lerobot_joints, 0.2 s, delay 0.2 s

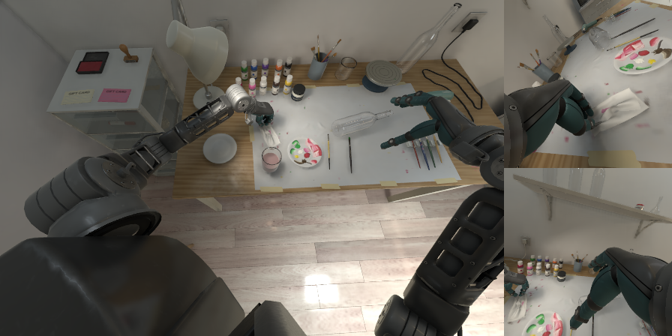R joints 54 13 -28 90 57 -72 13, 630 7 349, 2 51 -86, 80 50 31, 96, tips 15 -12 123, 21 106 124, 4 106 125, -13 107 122. L joints 8 39 -5 100 43 -64 -5, 551 367 43, 2 0 -100, -97 25 -2, 5, tips 15 -38 123, 21 -58 124, 4 -59 125, -12 -60 121. Torso joints 402. Base. Camera 197 42 700, 24 27 -93, 76 -65 0
{"right_j1.pos": 53.6, "right_j2.pos": 13.1, "right_j3.pos": -27.8, "right_j4.pos": 90.0, "right_j5.pos": 57.2, "right_j6.pos": -72.3, "right_j7.pos": 13.0, "right_grip.pos": 100, "right_thumb_x.pos": 14.9, "right_thumb_y.pos": -12.0, "right_thumb_z.pos": 123.1, "right_index_x.pos": 21.1, "right_index_y.pos": 105.6, "right_index_z.pos": 124.2, "right_middle_x.pos": 3.9, "right_middle_y.pos": 106.3, "right_middle_z.pos": 125.3, "right_ring_x.pos": -12.6, "right_ring_y.pos": 106.7, "right_ring_z.pos": 121.6, "left_j1.pos": 7.5, "left_j2.pos": 39.2, "left_j3.pos": -5.1, "left_j4.pos": 99.6, "left_j5.pos": 43.5, "left_j6.pos": -63.7, "left_j7.pos": -4.9, "left_grip.pos": 5, "left_thumb_x.pos": 15.5, "left_thumb_y.pos": -38.4, "left_thumb_z.pos": 122.7, "left_index_x.pos": 21.0, "left_index_y.pos": -57.9, "left_index_z.pos": 124.1, "left_middle_x.pos": 4.3, "left_middle_y.pos": -58.9, "left_middle_z.pos": 124.7, "left_ring_x.pos": -12.4, "left_ring_y.pos": -60.4, "left_ring_z.pos": 121.3, "t1.pos": 401.6, "forward.pos": 0.0, "left.pos": 0.0, "turn_left.pos": 0.0}

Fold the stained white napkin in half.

{"right_j1.pos": 53.6, "right_j2.pos": 13.1, "right_j3.pos": -27.8, "right_j4.pos": 90.0, "right_j5.pos": 57.2, "right_j6.pos": -72.3, "right_j7.pos": 13.0, "right_grip.pos": 100, "right_thumb_x.pos": 14.9, "right_thumb_y.pos": -12.0, "right_thumb_z.pos": 123.1, "right_index_x.pos": 21.1, "right_index_y.pos": 105.6, "right_index_z.pos": 124.3, "right_middle_x.pos": 3.9, "right_middle_y.pos": 106.3, "right_middle_z.pos": 125.3, "right_ring_x.pos": -12.6, "right_ring_y.pos": 106.7, "right_ring_z.pos": 121.6, "left_j1.pos": 5.5, "left_j2.pos": 38.9, "left_j3.pos": -4.3, "left_j4.pos": 97.8, "left_j5.pos": 42.6, "left_j6.pos": -60.9, "left_j7.pos": -4.9, "left_grip.pos": 11, "left_thumb_x.pos": 15.0, "left_thumb_y.pos": -33.6, "left_thumb_z.pos": 124.7, "left_index_x.pos": 21.1, "left_index_y.pos": -59.6, "left_index_z.pos": 125.2, "left_middle_x.pos": 3.8, "left_middle_y.pos": -59.0, "left_middle_z.pos": 125.2, "left_ring_x.pos": -12.4, "left_ring_y.pos": -60.9, "left_ring_z.pos": 121.3, "t1.pos": 401.6, "forward.pos": 0.1, "left.pos": 0.1, "turn_left.pos": 0.0}
